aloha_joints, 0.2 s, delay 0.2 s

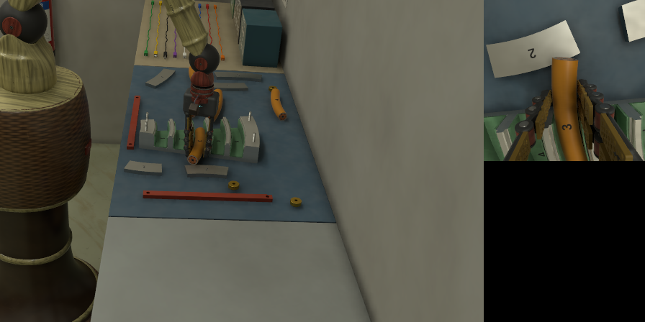R joints 7 17 36 98 0 29 -91, 536 -63 38, 0 0 -100, -99 11 0, 36. Torso joints 274. Base. Camera 641 -1599 935, 1 86 -51, 99 4 10
[0.126, 0.294, 0.635, 1.708, 0.000, 0.502, -1.583, 0.28, 0.274, 0.000, 0.000, 0.000]

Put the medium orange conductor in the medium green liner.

[0.126, 0.294, 0.637, 1.709, -0.001, 0.499, -1.581, 0.36, 0.274, 0.000, 0.000, 0.000]
